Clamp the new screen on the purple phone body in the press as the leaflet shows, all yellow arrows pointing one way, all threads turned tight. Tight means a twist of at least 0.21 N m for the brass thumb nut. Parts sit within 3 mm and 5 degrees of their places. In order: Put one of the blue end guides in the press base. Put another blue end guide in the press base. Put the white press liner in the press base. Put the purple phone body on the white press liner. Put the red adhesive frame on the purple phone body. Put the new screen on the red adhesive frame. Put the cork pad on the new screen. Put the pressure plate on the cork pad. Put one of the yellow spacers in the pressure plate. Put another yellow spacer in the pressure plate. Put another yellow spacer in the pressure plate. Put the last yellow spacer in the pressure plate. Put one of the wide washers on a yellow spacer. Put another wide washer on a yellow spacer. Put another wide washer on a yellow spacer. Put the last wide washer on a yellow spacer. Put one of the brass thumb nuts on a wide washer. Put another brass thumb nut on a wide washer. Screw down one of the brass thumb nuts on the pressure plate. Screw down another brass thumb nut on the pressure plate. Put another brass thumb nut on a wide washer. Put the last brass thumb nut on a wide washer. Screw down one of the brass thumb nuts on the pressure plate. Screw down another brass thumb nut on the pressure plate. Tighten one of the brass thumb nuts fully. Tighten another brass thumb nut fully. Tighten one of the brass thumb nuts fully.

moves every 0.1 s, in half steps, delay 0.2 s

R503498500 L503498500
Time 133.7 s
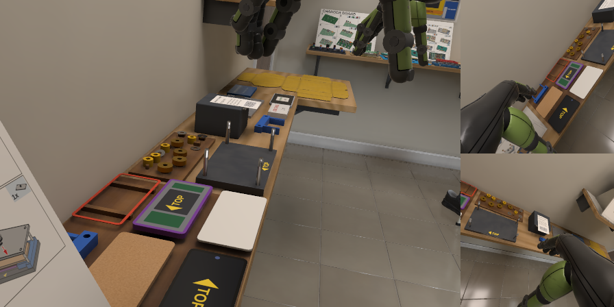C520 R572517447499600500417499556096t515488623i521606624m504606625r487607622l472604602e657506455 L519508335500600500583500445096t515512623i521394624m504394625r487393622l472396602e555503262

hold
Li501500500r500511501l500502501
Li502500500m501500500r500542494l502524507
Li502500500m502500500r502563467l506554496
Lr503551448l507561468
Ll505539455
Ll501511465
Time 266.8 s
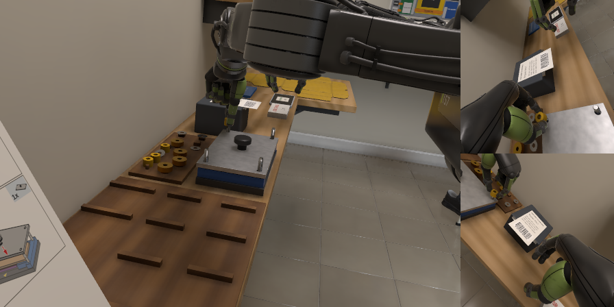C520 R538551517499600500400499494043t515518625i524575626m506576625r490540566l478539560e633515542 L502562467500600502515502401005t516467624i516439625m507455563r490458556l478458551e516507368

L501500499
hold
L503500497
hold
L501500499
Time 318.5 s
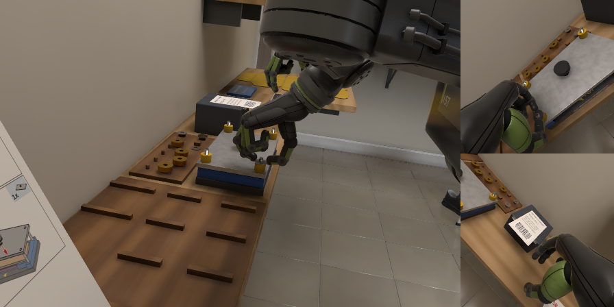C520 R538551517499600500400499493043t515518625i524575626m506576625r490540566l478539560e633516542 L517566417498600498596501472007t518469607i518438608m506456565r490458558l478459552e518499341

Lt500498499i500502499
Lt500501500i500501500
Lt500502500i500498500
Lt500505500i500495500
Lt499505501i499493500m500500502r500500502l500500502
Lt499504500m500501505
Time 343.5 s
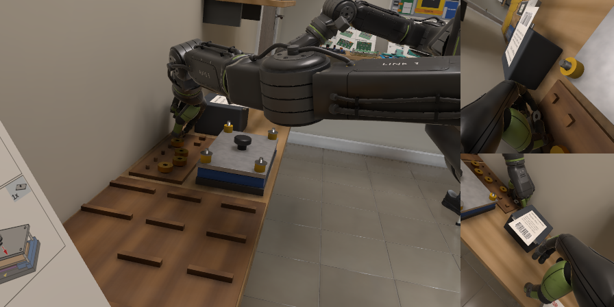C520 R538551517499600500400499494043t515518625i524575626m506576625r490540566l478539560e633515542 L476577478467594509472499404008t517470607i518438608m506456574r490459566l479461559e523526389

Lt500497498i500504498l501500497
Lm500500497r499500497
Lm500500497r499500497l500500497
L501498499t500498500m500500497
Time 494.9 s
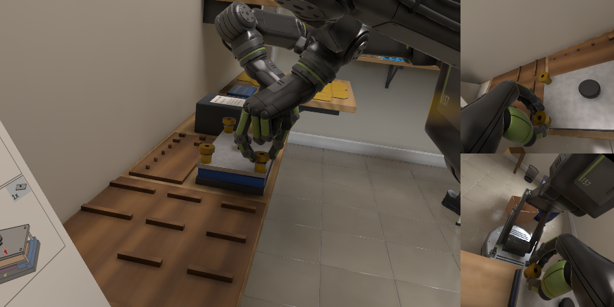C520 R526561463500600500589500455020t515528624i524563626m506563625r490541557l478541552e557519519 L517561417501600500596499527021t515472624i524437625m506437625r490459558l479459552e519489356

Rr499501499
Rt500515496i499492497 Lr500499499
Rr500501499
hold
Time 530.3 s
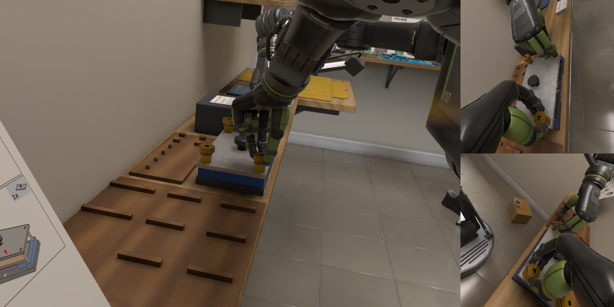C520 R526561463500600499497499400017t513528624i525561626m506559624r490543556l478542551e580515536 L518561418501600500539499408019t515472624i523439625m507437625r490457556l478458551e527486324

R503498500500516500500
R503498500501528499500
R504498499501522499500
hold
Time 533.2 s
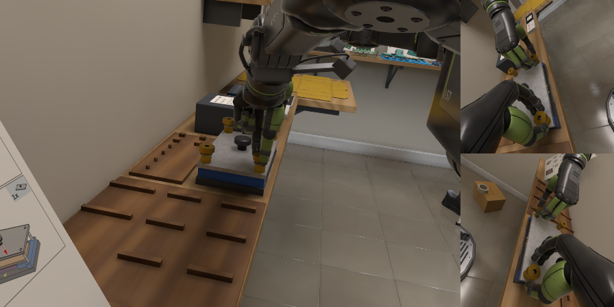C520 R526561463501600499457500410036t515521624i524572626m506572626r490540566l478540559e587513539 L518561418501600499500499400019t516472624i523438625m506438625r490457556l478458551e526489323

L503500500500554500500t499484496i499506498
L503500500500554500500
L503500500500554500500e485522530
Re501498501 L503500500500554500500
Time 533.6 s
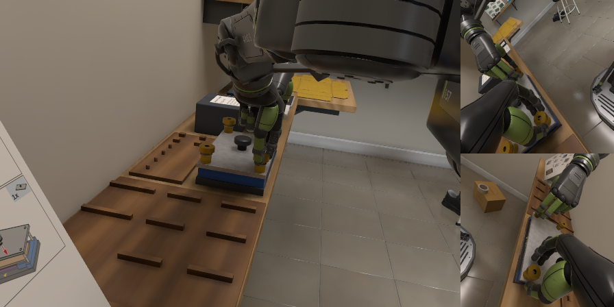C520 R526561463501600499457500410036t515521624i524572626m506572626r490540566l478540559e587513539 L518561418500600500457500410019t516472624i523438625m506438625r490457556l478458551e522500326

L503500500500554500500
L503500500500552500500
L503500500500546500500t500488497i500504499m500504499
L503500500500530500500t500496499i500501500m500501500
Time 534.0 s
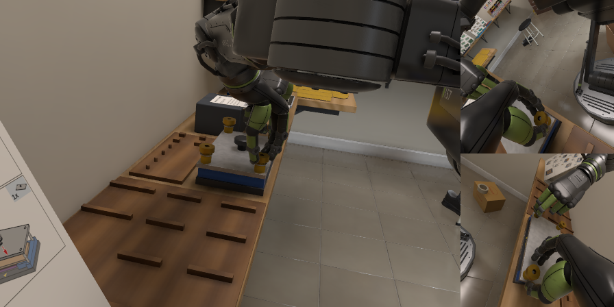C520 R526561463501600499457500410036t515521624i524572626m506572626r490540566l478540559e587512539 L518561417501600500429501430019t515473625i523438625m506438625r490457556l478458551e520502332

L503500500499514501500t500501500i500499500m500499500
L503500500499500501500t500503500i499497500m500497500
L503500500499484501500t499504500i500495500m500495500
L501500499500450500500t499504500i500493500m500494500r500502504l501502502
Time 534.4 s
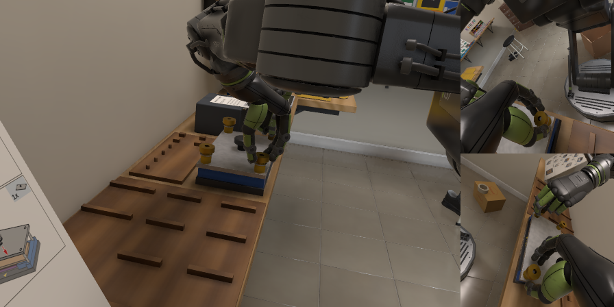C520 R526561463501600499457500410036t515521624i524572626m506572626r490540566l478540559e587512539 L518561417500600500417500444022t516475625i523438625m506437625r490457556l478458551e518504337

L500498497500418500500m500495500r500501503l500501503e523478439
L500496497500406500500t499500499r500502507l501502506
L500496497500410500500r500500504l500501504e529442453
L501496499501418501500t500498500
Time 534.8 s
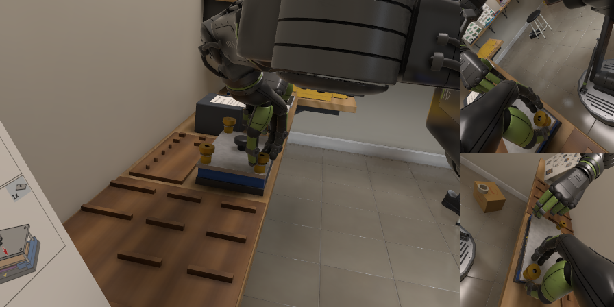C520 R526561463501600499457500410036t515521624i524572626m506572626r490540566l478540559e587513539 L518562418501600499448500414033t515479625i523431625m506430625r490458559l478459553e520502330

L501498499501432501500r500500502l500500502e522428491
L501498499500442500500
L501498499500444500500r500500502e511456508
L503498500500444500500r500500502l501500501e501496501
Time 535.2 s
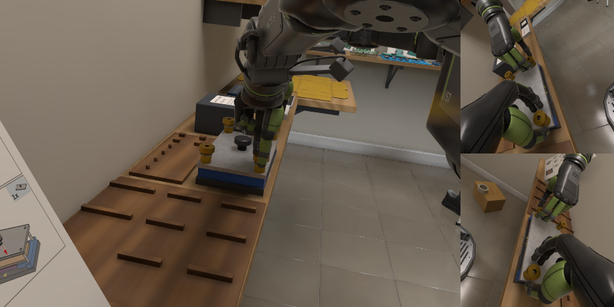C520 R526561463501600499457500410036t515521624i524572626m506572626r490540566l478540559e587513539 L518561418500600500502500400032t515477624i523430625m506430625r490459563l478461558e526489324

L501498499500440500500l501500501e494518497
L499498499500432500500r500501501
L499496499501428501500
L500496500501418501500
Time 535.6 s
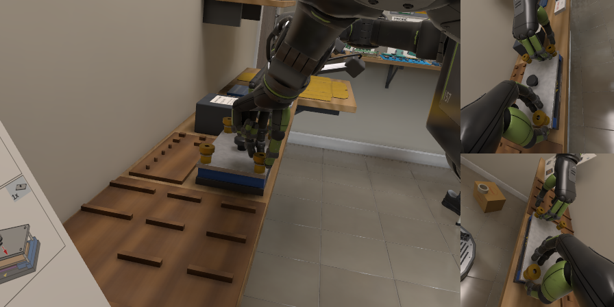C520 R526561463501600499457500410036t515521624i524572626m506572626r490540566l478540559e587513539 L518562417501600499544499410032t515477624i523430625m506430625r490459565l479461559e527485325

L500498500500404500500e473498574
L500500500500394500500
L501498499499386501500e476492619
L501498499497386500500
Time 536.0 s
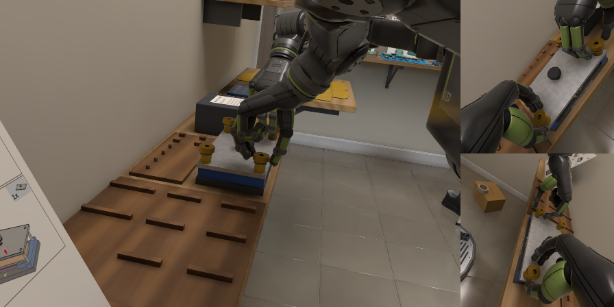C520 R526561463501600499457500410036t515521624i524572626m506572626r490540566l478540559e587513539 L517561417501600500594499465032t515477624i523430625m506430625r490460566l479461559e521487339

L503498497497392500500e492504606
L504500496497416500500t500495500i501504500m500504500
L503500497497452500500
L503500497500480500500t500495500i500505500m500504500
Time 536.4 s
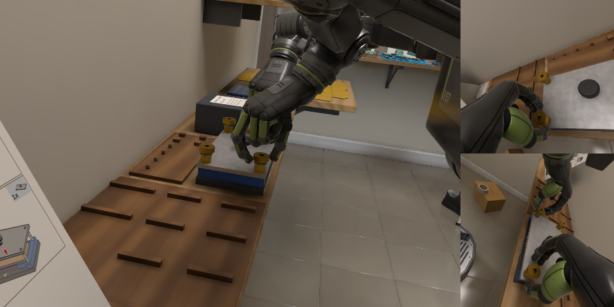C520 R526561463501600499457500410036t515521624i524572626m506572626r490540566l478540559e587513539 L517561417500600500594500534032t515477624i523430625m506430625r490460566l479461559e519487356

L503498497500494500500t500500499i500505500m500504500
Li500505500m500504500
Lt500499500i500501500m500501501
Lt501492499i499501499m500500499
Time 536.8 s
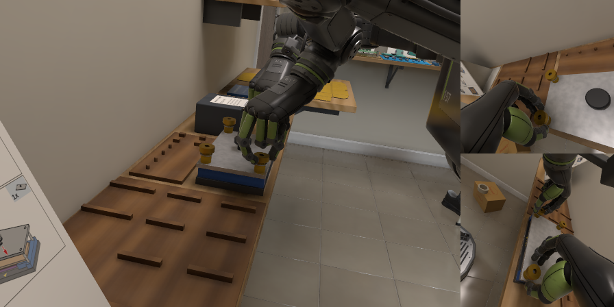C520 R526561463501600499457500410036t515521624i524572626m506572626r490540566l478540559e587513539 L517561417500600500588500547024t515474624i524436625m506435625r490460566l479461559e519488362

L501498499500502500500t501486497i499503498m500503498r500500497l500500498
L500498497500508500500t502484496i499506498m500505498
L497498497500532500500r500500497l501500497
L497498497500568500500r500500497e503488445
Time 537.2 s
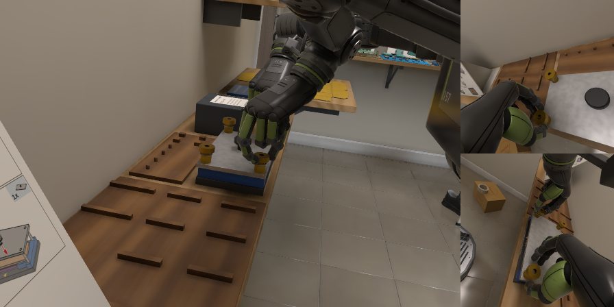C520 R526561463501600499457500410036t515521624i524572626m506572626r490540566l478540559e587513539 L518561417500600499589500546021t515472624i524436625m506436624r490460564l479461558e519488362

Re501494501 L499498499501596499500t501486496l501499498
L499498499501612499500r500500497l500500498
L500498500503614500500l500500498e521506384
L501498501501610501500r500499497l500500498
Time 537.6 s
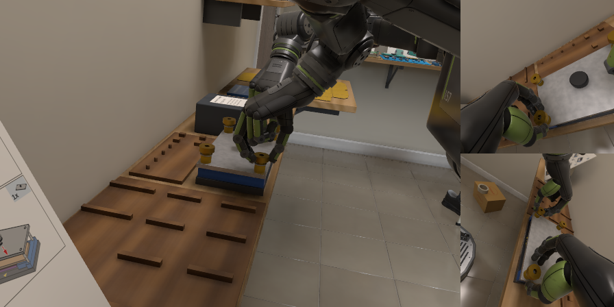C520 R526561463501600499457500410036t515521624i524572626m506572626r490540566l478540559e587513539 L517561417501600499600499494020t515472624i524437625m506437625r490460561l479460555e519486351

L503498500501602501500e528504410
L503498500503586500500r500499498l500499498e526490442
L503500500503572500500
L503498500500566500500t499488497m500502499r500499498e514482483
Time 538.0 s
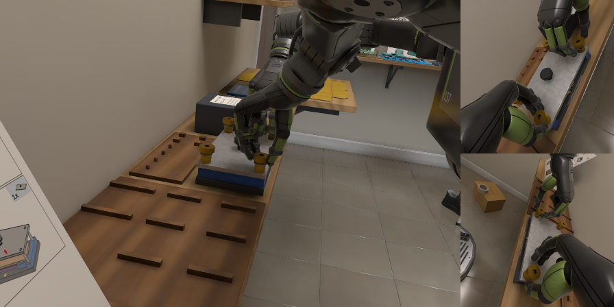C520 R526561463501600499457500410036t515521624i524572626m506572626r490540566l478540559e587513539 L518561417501600499566499425020t516472624i524436625m506438624r490459558l479460553e524487330

L503498500500562500500t498490498i500505499m500501500l500499499
L501498501501558501500t498491498r500499499e498514493
L501498501503556500500r500498499e490554482
L503498500501556499500t498488497m500502499e484582482
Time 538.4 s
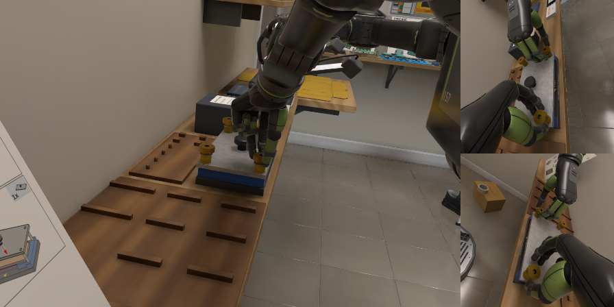C520 R526561463501600499457500410036t515521624i524572626m506572626r490540566l478540559e587513539 L518561417501600499525499403020t516472624i524436625m506437625r490458556l478459551e527483325

L503498500500566500500t498486496i499506498e480600495
L503500500500580500500t497486496m500503498e476612516
L503500500500592500500e472598540
L504498499500598500500
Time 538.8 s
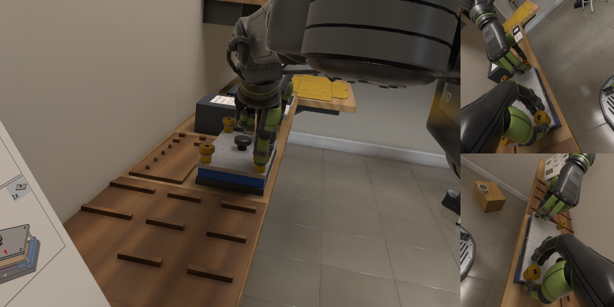C520 R526561463501600499457500410036t515521624i524572626m506572626r490540566l478540559e587513539 L518562417500600500479500402020t517471624i524437625m506437625r490457556l478458551e524499322

L504498499500596500500t497490497i499505498m500502499
L506498500500564500500t498497500i500502500m500501500
L503498500499528501500t499502500i500498500m500499500
L503498500497510500500t497504500i500496500m500497500
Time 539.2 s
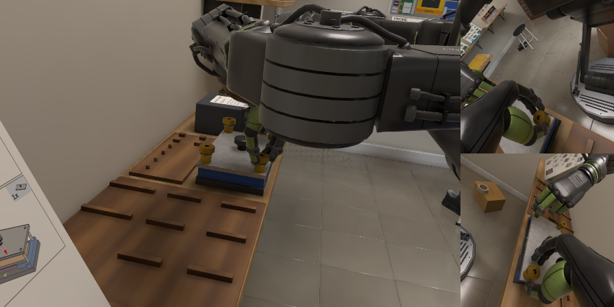C520 R526561463501600499457500410036t515521624i524572626m506572626r490540566l478540559e587513539 L518562417501600500423501436019t519471624i524438624m506437624r490457556l478458551e519513333

L500498500497506500500t497505500i500494500m500495500
L501498499499506501500
L501498499
L501498499500498500500i500498500m500499500r500501502l500501501
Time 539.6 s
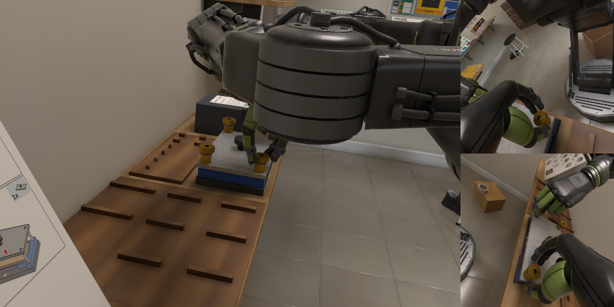C520 R526561463501600499457500410036t515521624i524572626m506572626r490540566l478540559e587513539 L518562417501600499418500443028t518476624i524433625m506433624r490457556l478458551e518514337

L501498499500484500500t499500500m500499501r500502506l501502505
L501500499500450500500t498500500m500498501r500502504l500501504
L501500496500418500500r500503504l500501503e522480435
L501498496500406500500r500502504l501502503
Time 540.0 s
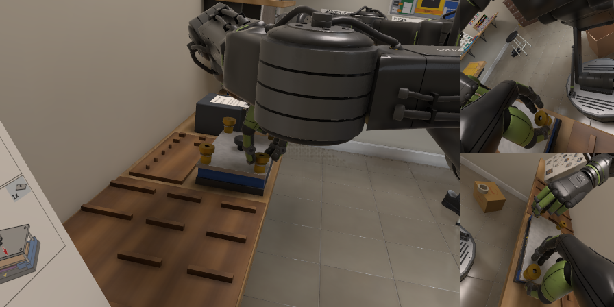C520 R526561463501600499457500410036t515521624i524572626m506572626r490540566l478540559e587513539 L518562418500600499423500436031t517477625i524430625m506431625r490458559l478460554e518514336

L500496497501410501500l501501503e525458446
L501498499501416501500
L501496499501422501500r500500502l500500502
L503496500501426499500
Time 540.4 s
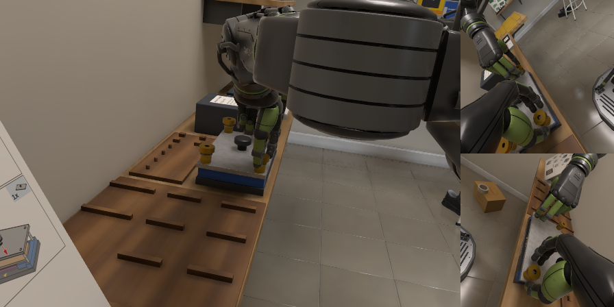C520 R526561463501600499457500410036t515521624i524572626m506572626r490540566l478540559e587513539 L518562417500600499479499402032t515477625i524430625m506430625r490461564l479461558e523508323

L503496500501426499500r500499501l500500501e503498494
L501498499500424500500r500499501
L499498499500420500500
L500498500500416500500
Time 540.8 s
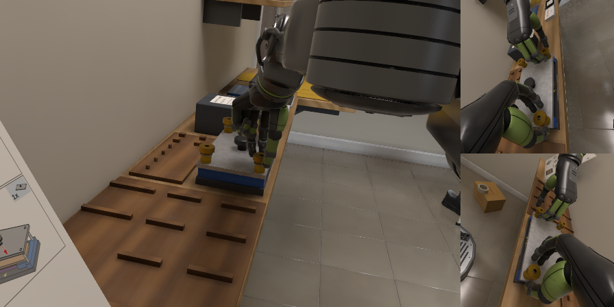C520 R526561463501600499457500410036t515521624i524572626m506572626r490540566l478540559e587513539 L518561417501600500534499406032t515477625i524430625m506430625r490460565l479461559e525502319

L500500500500406500500
L500498500499396501500
L500498500499388501500
L501498499497386500500e474484622
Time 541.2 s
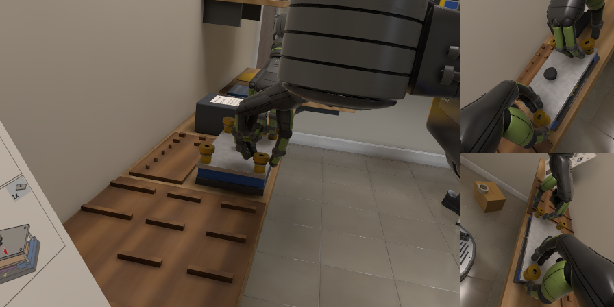C520 R526561463501600499457500410036t515521624i524572626m506572626r490540566l478540559e587513539 L517562417501600500585499447032t515477625i524430625m506430625r490460566l479461559e521504327

L503498497497390500500e489444620
L501498496496400501500t500494500i500504501m500505500e503424606
L501498496497432500500i500509501e508446569
L501496496499466501500i499504500m500505500
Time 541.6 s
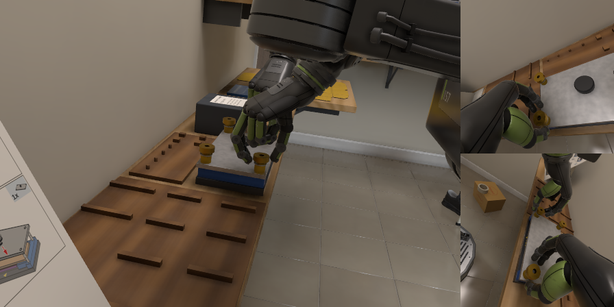C520 R526561463501600499457500410036t515521624i524572626m506572626r490540566l478540559e587513539 L517562417500600501597499526032t515477625i524430625m506430625r490460566l479461559e516499351

Lt500500499i499505500m500505500
L500498497499498499500t501495499i499503499m500501499
Lt501489497i499505498m500503498r500500497l500499498
Lt501483496i499507498m500504498l501500497
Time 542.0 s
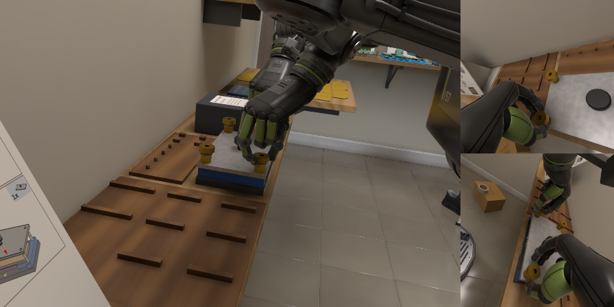C520 R526561463501600499457500410036t515521624i524572626m506572626r490540566l478540559e587513539 L517561417500600500588500548023t515475625i524436626m506437625r490460566l479461559e517493360

Ll501499497
L500498497500506500500i499507498r500500497l501499497
L500498497500516500500e503490491
L500498497500550500500r500500497l500500498e507476467
